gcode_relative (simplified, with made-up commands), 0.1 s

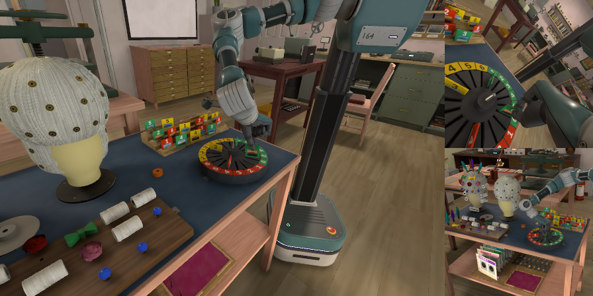R 348 -360 91, -5 18 -98, -92 39 12, 0, tips 16 39 124, 17 51 126, 6 45 62, -10 43 56, -22 42 51. Base. Camera 943 -396 414, -86 -9 -50, -13 99 4

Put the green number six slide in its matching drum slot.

G91 G1 X-0.9 Y-1.3 Z-2.4 A0.0 B0.0 C0.3 S0.1
